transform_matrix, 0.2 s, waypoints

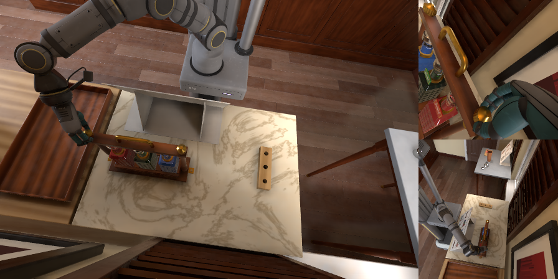R 515 -296 256, 0 0 -100, 92 38 0, 21, tips 13 21 104, 20 55 105, 6 55 105. Base. Camera 706 44 802, -39 2 -92, -13 99 8
matrix: -0.383 0.924 -0.003 0.515 0.924 0.383 0.003 -0.296 0.004 -0.002 -1.000 0.256; gripper: 0.021; thumb: 0.013 0.021 0.104; index: 0.020 0.055 0.105; middle: 0.006 0.055 0.105
base: 0.000 0.000 0.000

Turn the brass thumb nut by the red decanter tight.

matrix: 0.233 0.973 -0.003 0.514 0.973 -0.233 0.000 -0.296 0.000 -0.003 -1.000 0.257; gripper: 0.007; thumb: 0.015 0.036 0.101; index: 0.019 0.051 0.104; middle: 0.005 0.049 0.103
